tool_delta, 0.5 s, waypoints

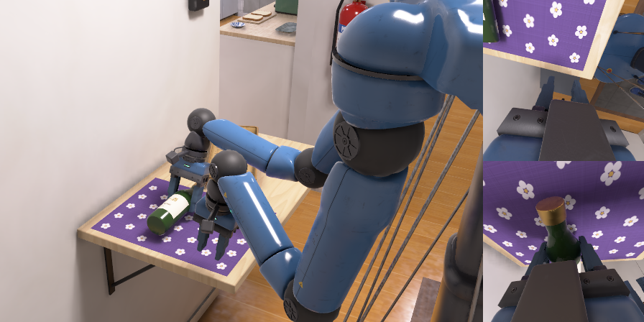R -133 782 1203, -22 94 -27, 90 8 -43, 59. L -44 752 971, -16 98 8, 88 17 -44, 36. Base. Camera 828, 2 48 88, 100 -3 0

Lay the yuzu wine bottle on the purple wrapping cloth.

R514503520498499500490 L500501500 B500500500
